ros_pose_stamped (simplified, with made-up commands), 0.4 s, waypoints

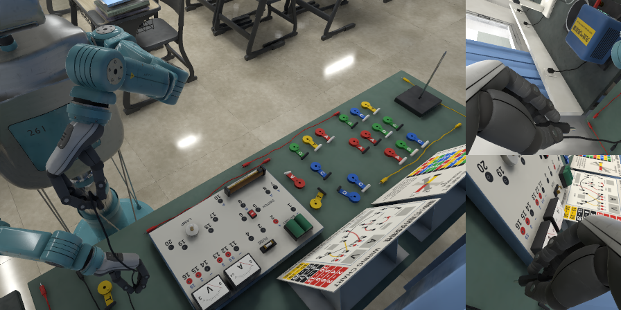R 581 -14 137, 45 -8 -89, 17 98 0, 4, tips 16 36 124, 24 58 125, 6 54 125. L 566 7 529, 45 5 -89, -10 99 0, 5, tips 16 -35 124, 24 -55 126, 7 -56 126. Base. Camera 963 14 1026, -52 38 -77, 59 81 1
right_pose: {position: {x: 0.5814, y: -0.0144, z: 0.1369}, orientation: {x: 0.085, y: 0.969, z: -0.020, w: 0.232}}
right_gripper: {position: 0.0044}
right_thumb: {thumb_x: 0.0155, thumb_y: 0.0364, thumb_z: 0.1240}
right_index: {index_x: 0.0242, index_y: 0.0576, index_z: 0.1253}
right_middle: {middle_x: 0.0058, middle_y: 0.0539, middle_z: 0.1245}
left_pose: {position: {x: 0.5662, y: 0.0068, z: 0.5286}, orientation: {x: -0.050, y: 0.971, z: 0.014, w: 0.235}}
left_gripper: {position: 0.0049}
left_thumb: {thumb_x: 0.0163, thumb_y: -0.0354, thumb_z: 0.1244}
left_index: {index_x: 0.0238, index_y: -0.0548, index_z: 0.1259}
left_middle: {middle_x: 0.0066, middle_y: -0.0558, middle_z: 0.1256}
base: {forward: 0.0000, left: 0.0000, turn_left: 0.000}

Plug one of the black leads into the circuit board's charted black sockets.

right_pose: {position: {x: 0.5268, y: -0.0555, z: 0.2110}, orientation: {x: 0.108, y: 0.966, z: -0.028, w: 0.231}}
right_gripper: {position: 0.0000}
right_thumb: {thumb_x: 0.0164, thumb_y: 0.0452, thumb_z: 0.1210}
right_index: {index_x: 0.0229, index_y: 0.0521, index_z: 0.1234}
right_middle: {middle_x: 0.0060, middle_y: 0.0507, middle_z: 0.1230}
left_pose: {position: {x: 0.5441, y: 0.0337, z: 0.4346}, orientation: {x: -0.077, y: 0.970, z: 0.017, w: 0.231}}
left_gripper: {position: 0.0000}
left_thumb: {thumb_x: 0.0177, thumb_y: -0.0455, thumb_z: 0.1214}
left_index: {index_x: 0.0223, index_y: -0.0487, index_z: 0.1237}
left_middle: {middle_x: 0.0062, middle_y: -0.0509, middle_z: 0.1235}
